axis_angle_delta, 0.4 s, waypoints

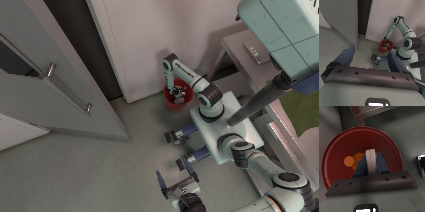R -121 -426 293, -59 5 -81, 10 100 0, 28. L 298 85 1013, -1 -79 -62, -99 -5 9, 94. Camera 366 63 1664, -17 -31 -93, -92 39 4

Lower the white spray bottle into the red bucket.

right position: 0.1 0.0 -4.2; rotation: 0.96 0.27 0.03 0.1; gripper: 0.0
left position: 0.0 0.0 0.0
